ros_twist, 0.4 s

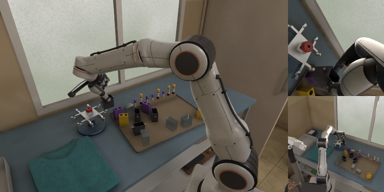R 701 -154 200, -24 -45 -86, 89 -46 -1, 16, tips 21 40 176, 21 91 178, 9 64 89, -14 60 79, -31 60 72. Base. Camera 121 467 709, 42 -74 -52, -87 -50 1

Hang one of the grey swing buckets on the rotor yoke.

twist: {linear: {x: 0.226, y: 0.058, z: 0.033}, angular: {x: -0.02, y: 0.01, z: 0.27}}
gripper: {position: 0.001}
thumb: {thumb_x: 0.000, thumb_y: 0.000, thumb_z: 0.000}
index: {index_x: 0.000, index_y: 0.000, index_z: 0.000}
middle: {middle_x: 0.000, middle_y: 0.000, middle_z: 0.000}
ring: {ring_x: 0.000, ring_y: 0.000, ring_z: 0.000}
little: {little_x: 0.000, little_y: 0.000, little_z: 0.000}
cmd_vel: {linear: {x: 0.000, y: 0.000}, angular: {z: 0.000}}
